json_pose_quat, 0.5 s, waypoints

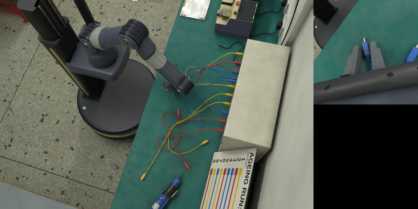R 444 -42 769, -49 38 -79, 63 78 -1, 19. Base. Camera 754 -693 2248, -21 32 -92, 95 30 -11
{"arm": {"position": [0.444, -0.042, 0.769], "rotation": [0.310, -0.315, -0.891, -0.103], "gripper": 0.019}, "base": [0.000, 0.000, 0.000]}

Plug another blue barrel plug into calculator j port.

{"arm": {"position": [0.444, -0.042, 0.765], "gripper": 0.002}}
